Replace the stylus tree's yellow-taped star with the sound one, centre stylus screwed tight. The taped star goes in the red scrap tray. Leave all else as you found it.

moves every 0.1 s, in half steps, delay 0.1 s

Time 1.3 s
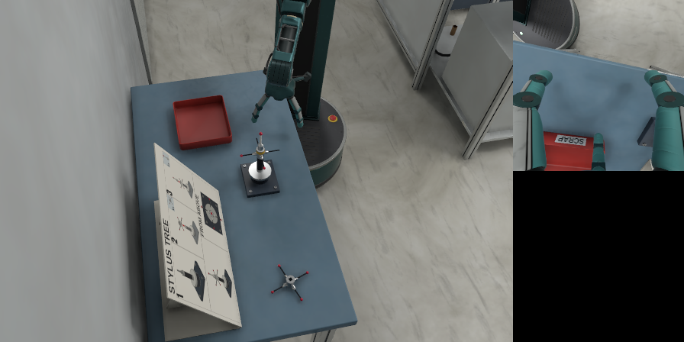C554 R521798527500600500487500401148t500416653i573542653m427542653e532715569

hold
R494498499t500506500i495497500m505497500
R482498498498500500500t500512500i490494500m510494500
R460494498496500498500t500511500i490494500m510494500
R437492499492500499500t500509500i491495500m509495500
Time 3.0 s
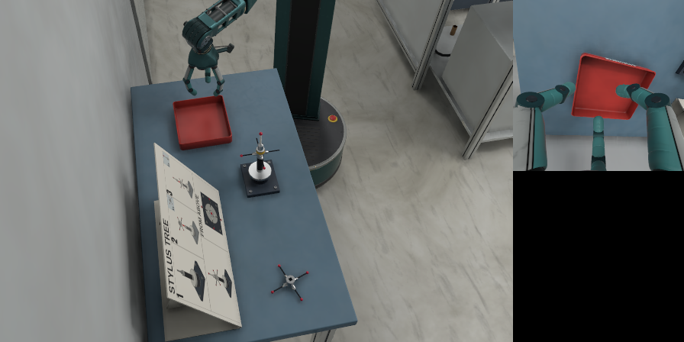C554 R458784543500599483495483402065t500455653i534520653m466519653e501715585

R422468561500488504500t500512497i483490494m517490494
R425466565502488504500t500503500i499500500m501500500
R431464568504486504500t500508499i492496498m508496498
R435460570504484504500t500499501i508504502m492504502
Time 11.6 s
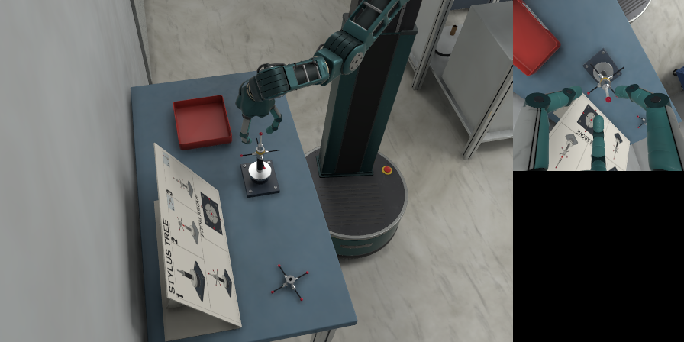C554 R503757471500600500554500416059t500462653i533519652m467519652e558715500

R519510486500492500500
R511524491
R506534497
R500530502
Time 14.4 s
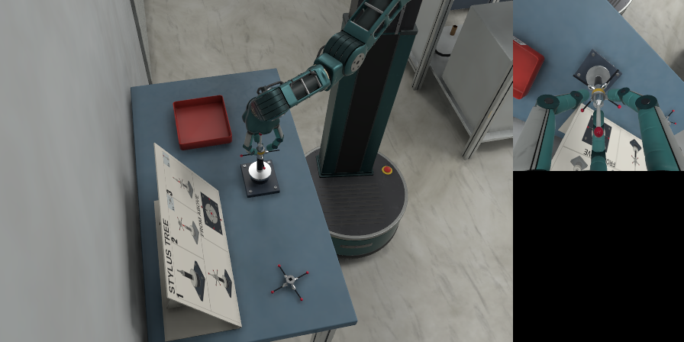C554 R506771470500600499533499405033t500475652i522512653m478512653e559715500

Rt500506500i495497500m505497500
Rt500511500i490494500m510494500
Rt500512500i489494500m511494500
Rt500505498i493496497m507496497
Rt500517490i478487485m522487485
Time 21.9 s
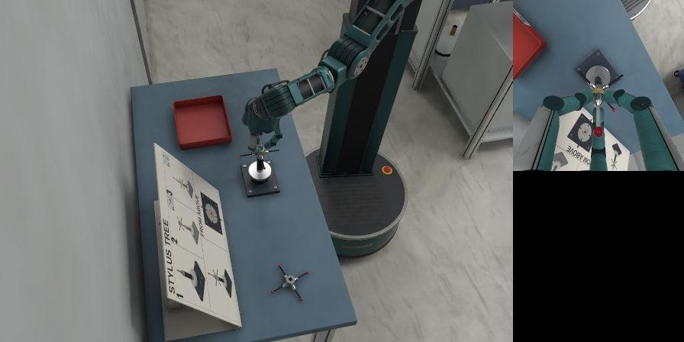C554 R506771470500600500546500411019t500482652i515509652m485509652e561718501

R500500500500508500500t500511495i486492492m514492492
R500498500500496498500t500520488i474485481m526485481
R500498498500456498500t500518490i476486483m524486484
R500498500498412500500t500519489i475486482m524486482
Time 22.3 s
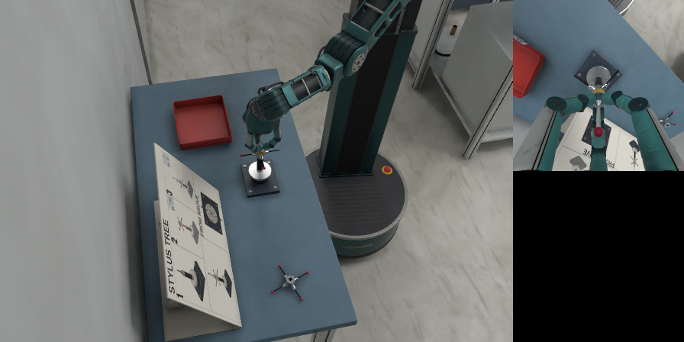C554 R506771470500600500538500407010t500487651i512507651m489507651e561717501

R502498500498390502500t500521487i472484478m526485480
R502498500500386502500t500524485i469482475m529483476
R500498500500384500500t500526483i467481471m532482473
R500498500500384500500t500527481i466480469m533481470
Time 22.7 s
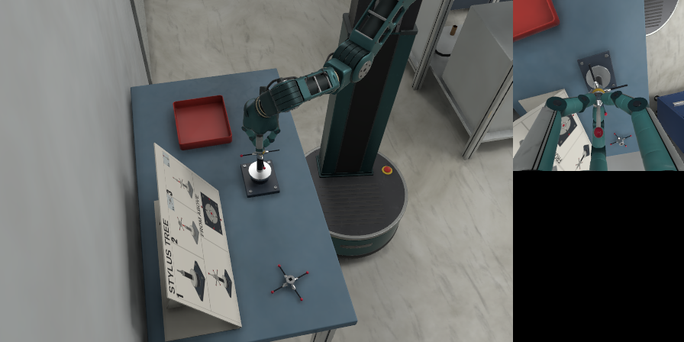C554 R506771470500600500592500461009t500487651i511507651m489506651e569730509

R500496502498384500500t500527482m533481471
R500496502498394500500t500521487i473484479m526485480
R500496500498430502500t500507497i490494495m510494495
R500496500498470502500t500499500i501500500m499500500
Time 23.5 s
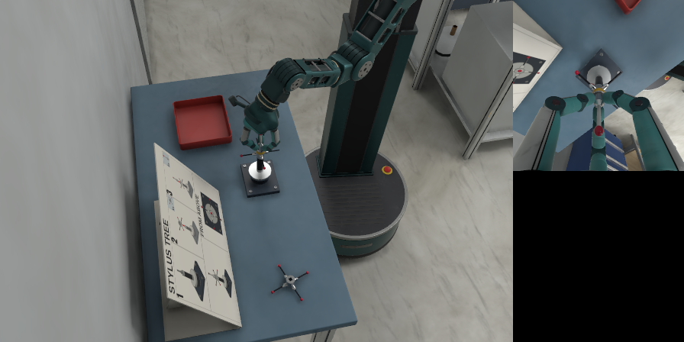C554 R506771470500600499590501543015t500485651i514508652m487508651e570736517

Rt500494501i506503500m494504501
Rt500495502i505503501
R500502502502508500500
R500502502502546498500t500498501m498501501
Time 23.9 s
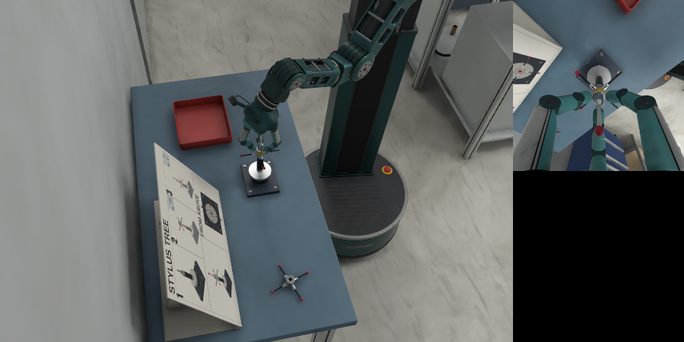C554 R506771470500600500590500543027t500478652i520511652m481511652e570736517

R502500500500586498500
R502500498500608500500
R500500498502612502500
R500498498502614502500
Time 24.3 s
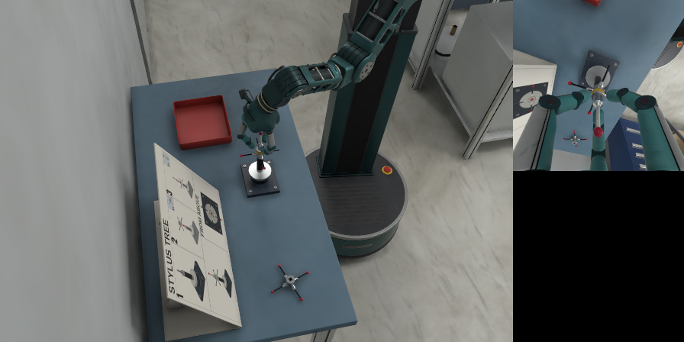C554 R506771471501600499598499482030t500477652i520512652m480511652e569731510

R500498498500614500500t500503500i498499500m502499500
R498500500500614500500t500505500i493496500m504498500
R498500500502606500500t500505500i492495500m504497500
R500498500502568500500t500505500i496498500m504497500
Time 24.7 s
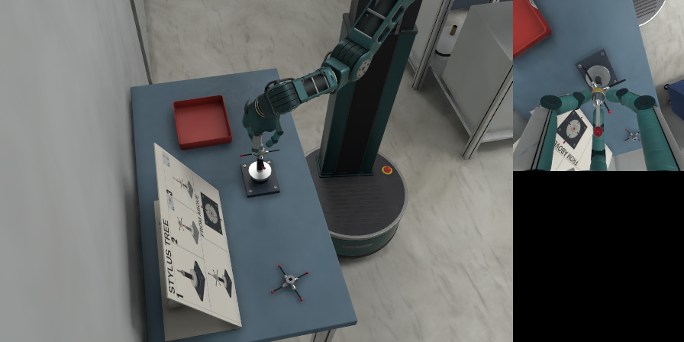C554 R506771470500600499562499421026t500479652i518511652m481511653e564722503

R500498500502530500500t500505500i497498500m505497500
R500500500500510500500t500502499i497498499m503498499
R500498500500496500500t500508496i488493494m511494494
R500500500500454500500t500514493i481489489m517490489
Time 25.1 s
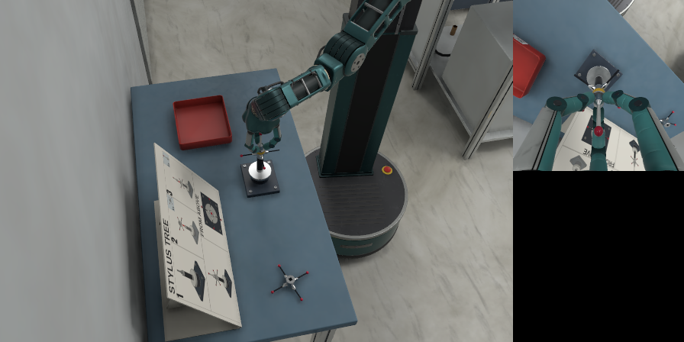C554 R506771470500600500533500406014t500484652i513508653m487508652e559715500

R500500500500412500500t500514493i481489488m517490489
R500498500498390500500t500514493i481489488
R500498500498386500500t500515491i478487485m519489487
R500498500500384500500t500517490i476486483m521488485
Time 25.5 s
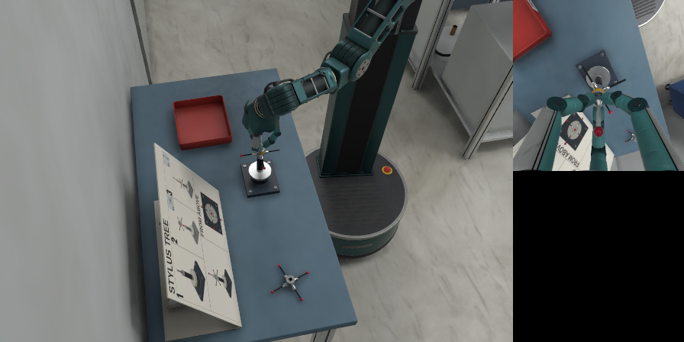C554 R506771470501600500582499443010t500486651i512507652m489507651e567728507

R500498500500386502500t500518490i475485482m522487485
R500498500498386502500
R500498500498392500500t500514493i481489487m517490489
R500498500500430500500t500505498i493496497m506497497
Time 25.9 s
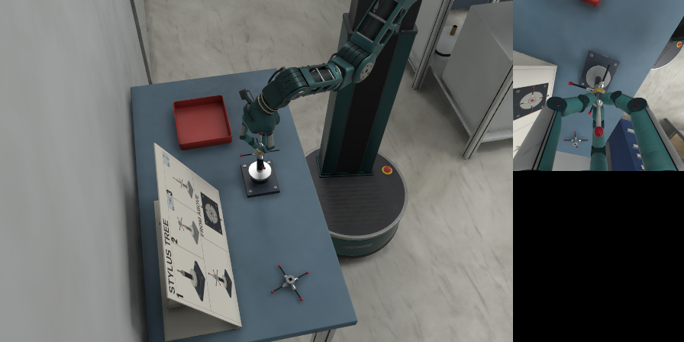C554 R506771470500600500597500522010t500487651i511507652m489506651e570735516

R500498500500478500500t500499500i501500500m499500500
R500500500500538500500t500499500m499501500
R500500500500586500500t500498499i501501499m499501499
R500500500500610500500t500498499i502501499m499501499
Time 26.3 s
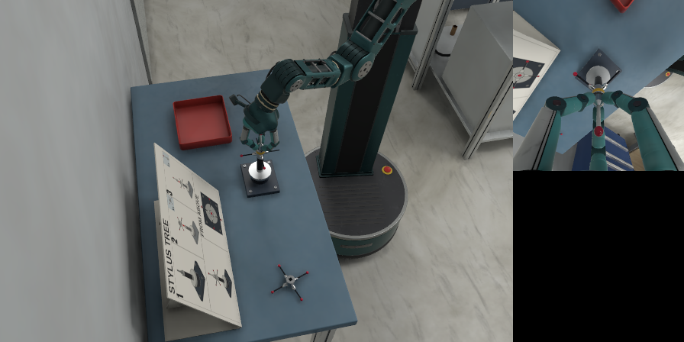C554 R506771470500600500597500523014t500485652i513508652m487508652e570734514

R500500500500614500500t500494500i506504500m495503500
R500500500502614500500t500494501i507504500m494503501
R500500500502616500500t500500502i498499501m500500502
R500500500502614500500t500503501i497498500m502499501
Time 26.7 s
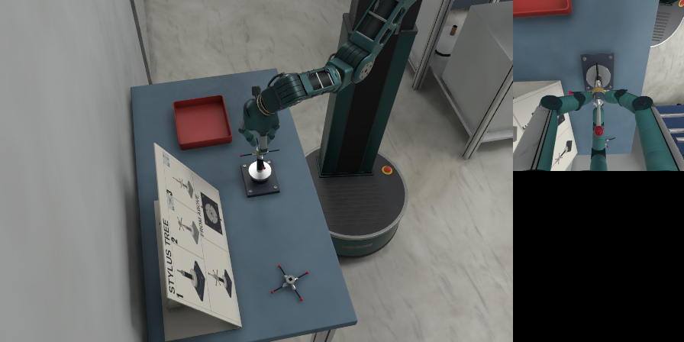C554 R506771470501600499583499445026t500479652i519511652m482510652e566725505

R500500500502606500500t500504500i496498500m503498500
R500498502502570502500t500505500i496497500m504497500
R500498502502530500500t500505498i493496497m507496497
R500500500500508500500t500501500i499499500m501499500
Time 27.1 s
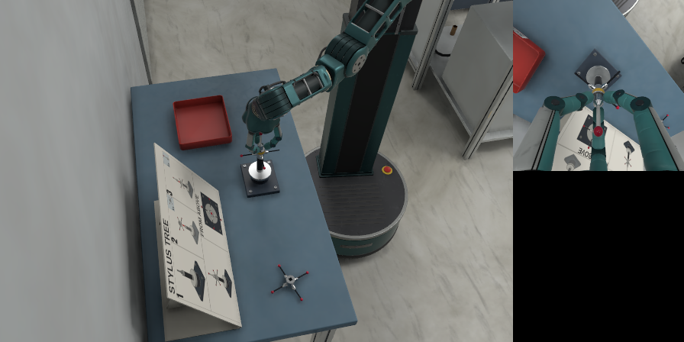C554 R506771470500600500537500407017t500483652i515508652m485508652e560716500

R500498500500496500500t500504498i494497497m505497497
R500498500500456500500t500512494i485491491m515491491
R500500500500412498500t500520489i476486483m524486483
R500500500498390500500t500520489i475486482m524486483
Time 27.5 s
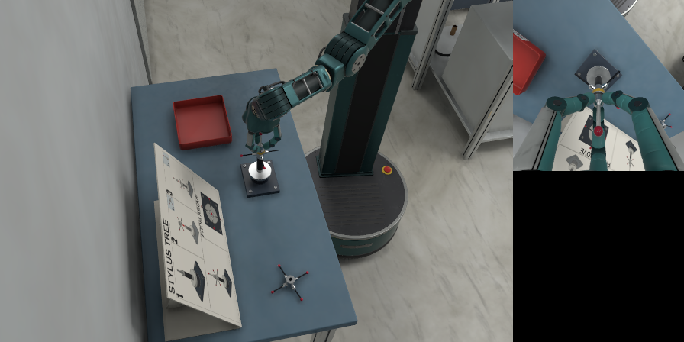C554 R506771470500600500545500411011t500486652i512507652m488507651e561717501

R502498500498386500500m523487484
R502498502500386502500
R500498502500384502500
R500498502500384500500
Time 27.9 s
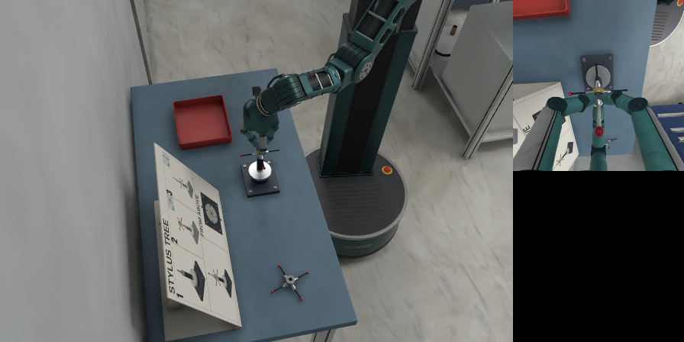C554 R506771470500600500598500481009t500487651i512507651m489506651e570733512

R500498502498392500500t500514492i481489488m517490489
R500498502498430500500t500505498i493496497m506496497
R500498502498478500500t500499500i501500500m499500500
R500500500500538500500t500499500
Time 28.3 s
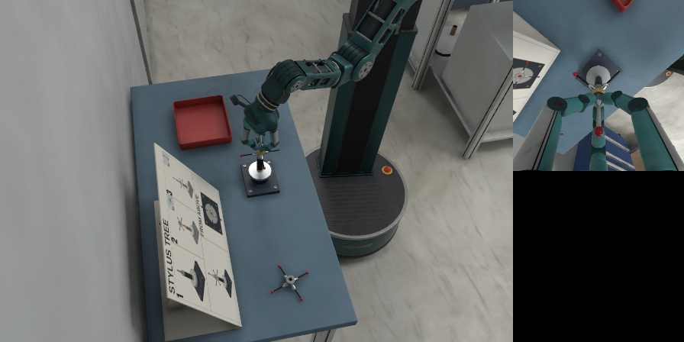C554 R506771470500600500591500542011t500486652i512507652m488507652e570736517

R500500500500586498500t500498499i501501499m499501499
R500500500500610500500t500498499i502501499m499501499
R500500500500614500500t500494500i505503500m495503500
R500500498502614500500t500494501i506504501m493504501
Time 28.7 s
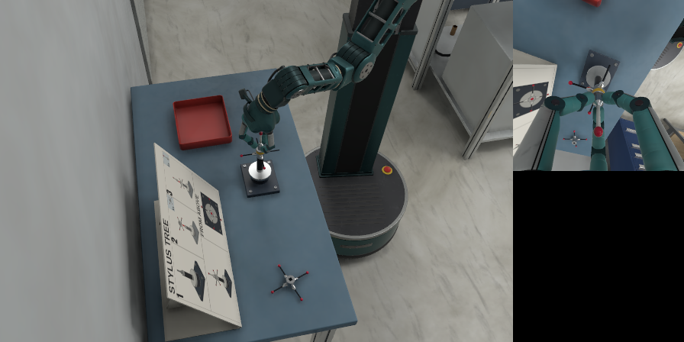C554 R506771471500600500598500483016t500483651i514508651m486508651e569731510

R500500498502614500500t500501501i500500501m500500501
R500500498502614500500
R500498500500606500500
R498498500500570502500t500505500i496498500m504498500
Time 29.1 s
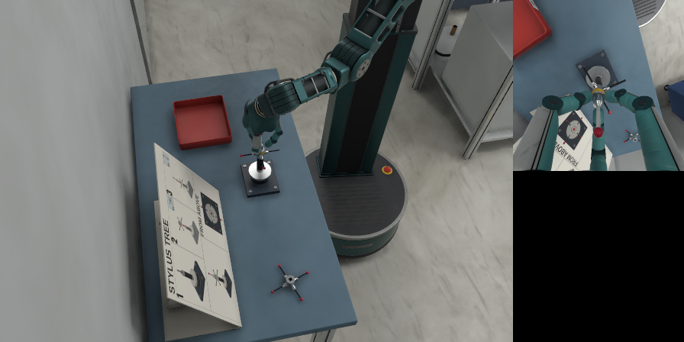C554 R506771470500600500562499422021t500482652i516510652m484510652e563722503

R498498500502530500500t500501500i499500500m501500500
R500500500500508500500t500506497i492496496m508496496
R502498500500496500500t500513493i483490490m517490490
R502500500500456500500t500514493i481489489m518490489
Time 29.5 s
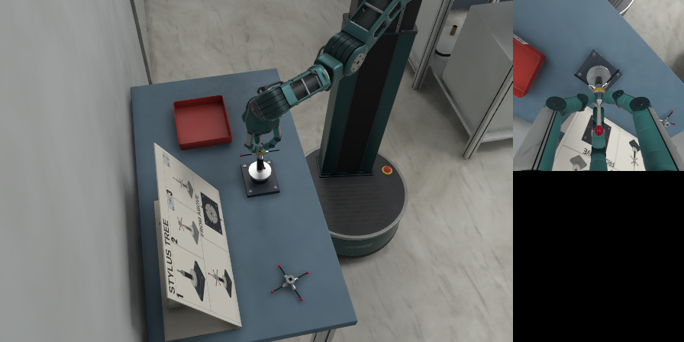C554 R506771470500600500534500406012t500486651i513508651m488507651e560715500

R502500500500412498500i483490490
R502498500500390500500t500515492i481489488m518490489
R502498500500386500500t500517491i479488486m520488487
R502500502498384500500t500519489i477486483m522487484
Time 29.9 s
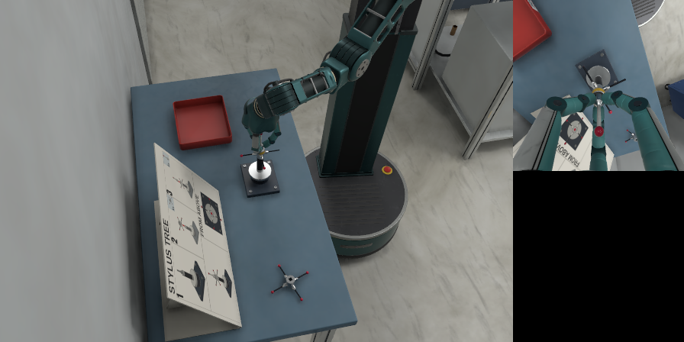C554 R506771470501600500582500443010t500486651i512507651m489506651e567728507

R500500502498384500500
R500498502498384502500
R500498502498392502500t500514493i482489489m517490489
R500498502498430500500t500505498i494496497m506496497
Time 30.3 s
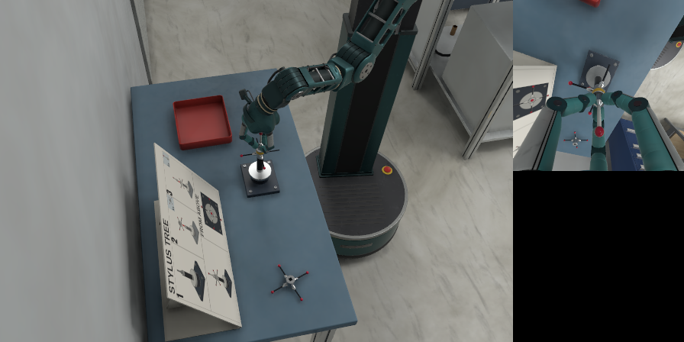C554 R506771470500600501599499512010t500487651i512507651m489506651e570734514

R500498502498478500500t500499500i501500500m499500500
R500500500500538500500t500499500
R500500500500586498500t500498499i501501499m499501499
R500500500500610500500t500498499i502501499m499501499
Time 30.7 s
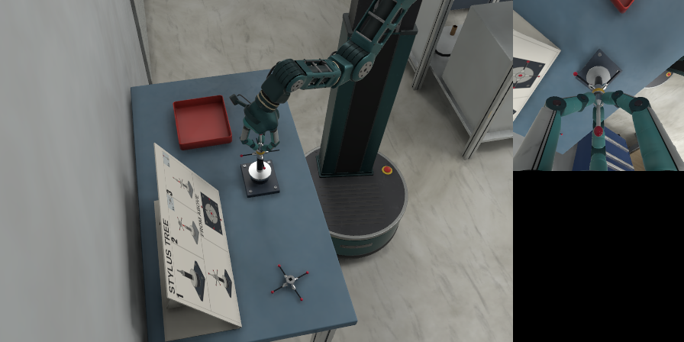C554 R506771470500600500597500523014t500484652i513508652m487507651e570734514

R500500500500614500500t500495500i505503500m495503500
R500500498500614500500t500494501i506503501m493504501
R500500498500614500500t500500502i500500502m499501502
R498498498502614500500t500503501
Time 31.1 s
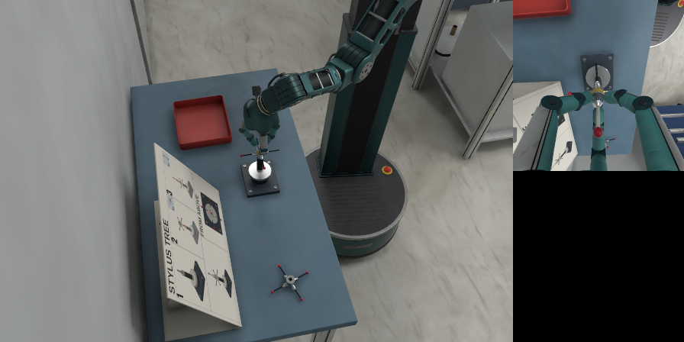C554 R506771470501600499583499444025t500479652i518510651m482510651e566726505

R498498498502606500500
R498498500502570502500t500505500i495497500m505497500
R500500502500532500500t500503499i497498498m504498498
R502500500500510500500t500509496i488493494m512493494
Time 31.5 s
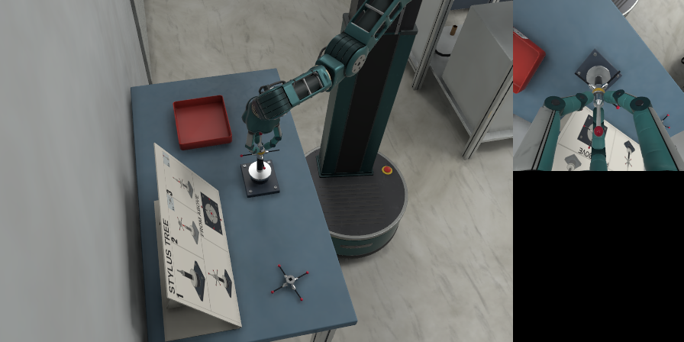C554 R506771470500600500535500406016t500484653i514508653m485508653e559715500

Rt500515492i481489488m519489488
R500498500m517490490
hold
Rm517490489
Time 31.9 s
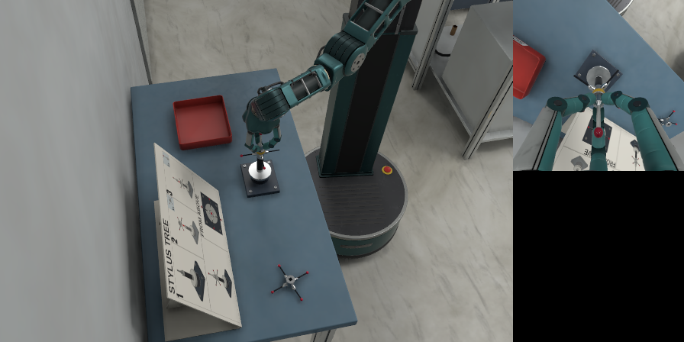C554 R506771470500600500533500405010t500487651i512507651m488507651e559715500

Ri482490489
R500496500t500514493m518490489
Rt500514492i481489488m518489488
R500494500t500515492
Ri480489487m519489487
Rt500516491i479488486m520488486
Rt500518490i477487484m523487484
R500496500498474500500t500519489i476486483
R500496498498430500500
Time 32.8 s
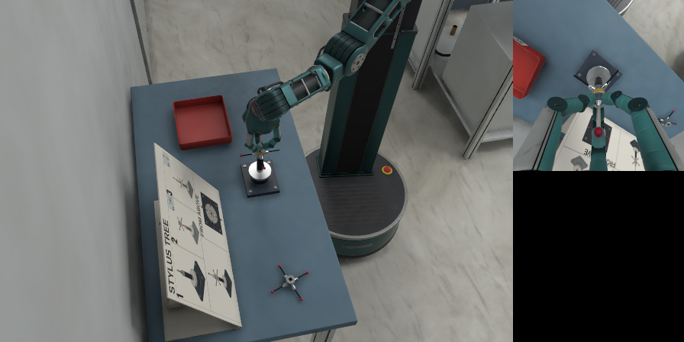C554 R506771470500600500539500408010t500487651i512507651m489507651e560716500

R502494498500398500500
R502496500500386500500
R500496500500386500500
R502496500498386502500
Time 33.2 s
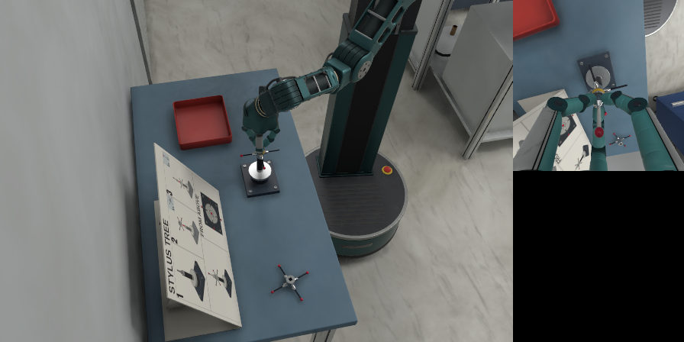C554 R506771470501600500592499461010t500487651i511507651m489507651e568729508

R502496500498384502500
R502496500498384500500
R500494500500410500500t500510495i488493493m512493493
R500496500500452502500t500499500i499500500m501500500
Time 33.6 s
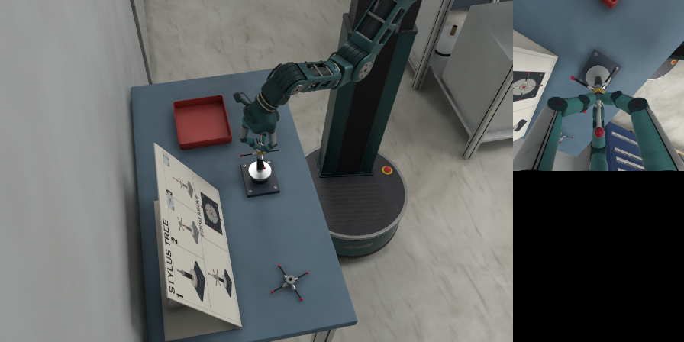C554 R506771470501600500593499537010t500487651i512507652m488507651e570735516

R500496500498508502500i501500500m499500500
R502496500498566500500t500498500i501500500m499501500
R502498500500602498500t500498500i501501499m499501499
R500502500502614498500t500498499i501501499m498501499
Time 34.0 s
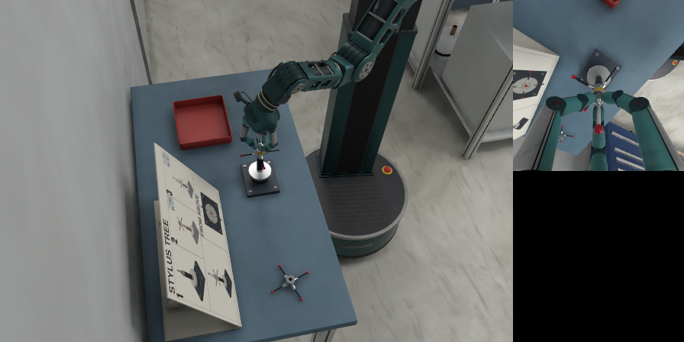C554 R506770470500600499600500504015t500484652i514508652m487508652e570734513

R500502500502616500500t500493500i506504499m494503500
R500502502502616500500i506504500m494503501
R500502502502614500500t500502501i498499501m502499501
R500500502502614500500t500503501i498499501m502499501
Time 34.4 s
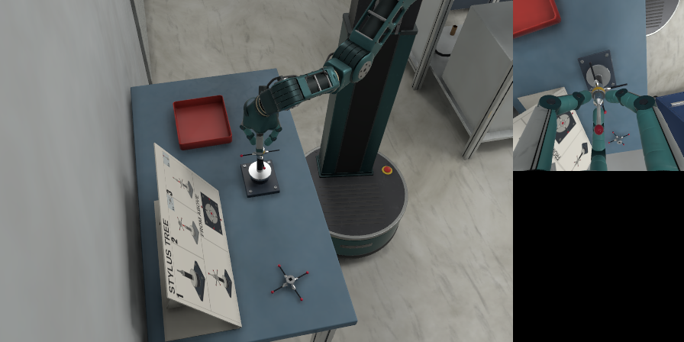C554 R506770470500600499570499429026t500479652i519511652m482510652e565724504

R500498502502592500500t500504500i497498500m503498500
R500498502502550500500t500505500i496497500m504498500
R500500502502516500500t500503499i496498499m503498499
R502500500500504500500t500509496i488493494m511493494
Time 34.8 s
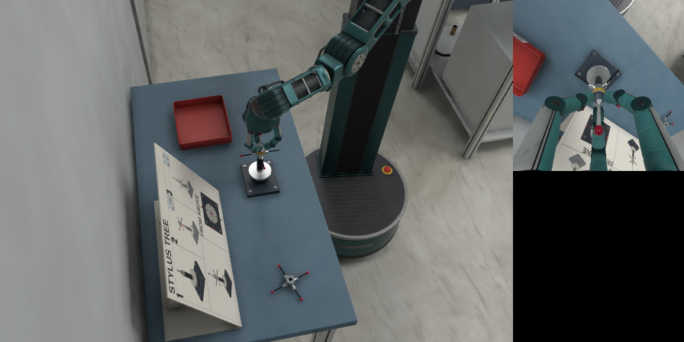C554 R506770470500600500534500406015t500485652i514508652m487508652e560715500

R502498500500478500500t500501499i498499499m501499499
R500498500500432498500t500507497i490495495m509495495
R500498500500398500500t500514494i483490490m517490490
R502498500500386500500t500519490i477487484m522487485
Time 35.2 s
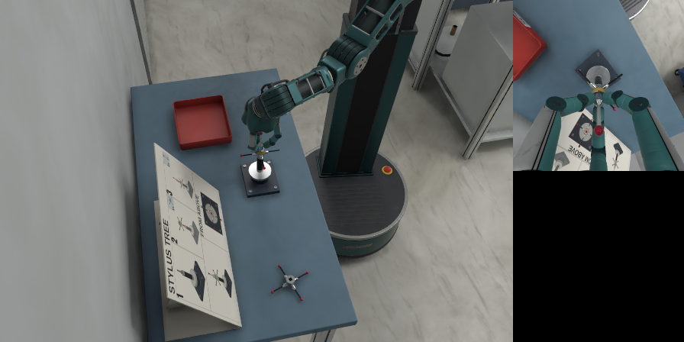C554 R506770470501600500561499421012t500486651i513507652m488507651e562719502

R502498500500384500500t500519489i476486483m523486484
R500498500500384500500
R500498500498386502500t500519489
R502498502498386500500
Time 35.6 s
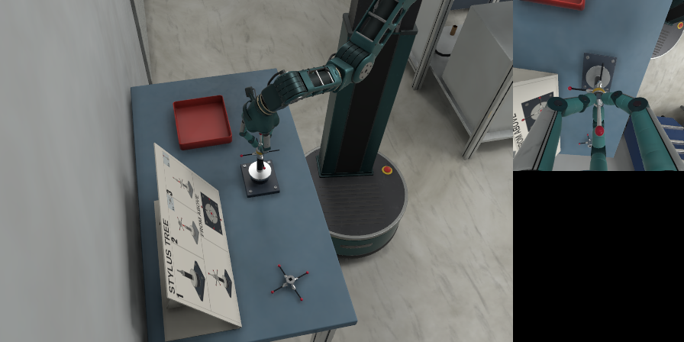C554 R506770470501600501600499492010t500487651i512507651m489506651e569731510

R500498502498410500500t500510495i487493493m512493493
R500498500498452500500t500501500i500500501m501500500
R500498500500508500500t500499500i501500500m499500500
R500500500500564500500t500498500i501501500m499501500
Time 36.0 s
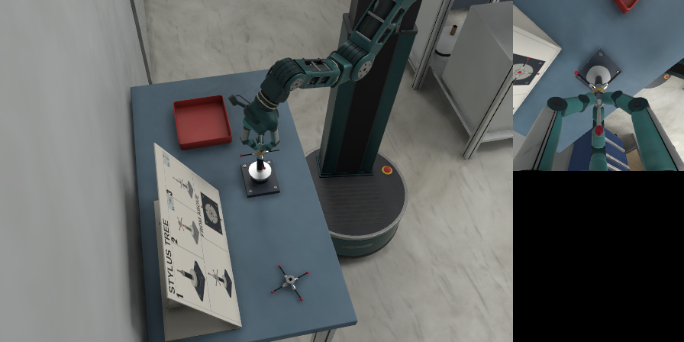C554 R506770470500600500593500538013t500485652i513508653m487507652e570735516

R500500500500600500500t500498499i501501499m499501499
R502500500500614500500t500498499i502501499m498501499
R500500500502614500500t500493500i506503500m494504500
R500500500502614500500
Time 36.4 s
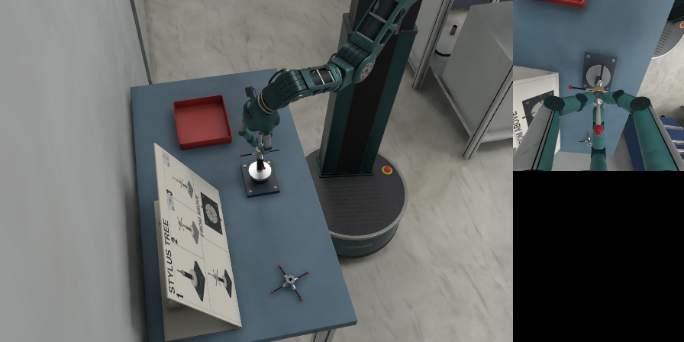C554 R506770470501600499593499463019t500482651i516509652m485509651e568730508

R500500500502614500500t500502501i498499501m501499502
R500500500502614500500t500503501i497498501m502499501
R498498500502590500500t500504500i496498500
R498498500502548500500t500505500i496498500m505497500
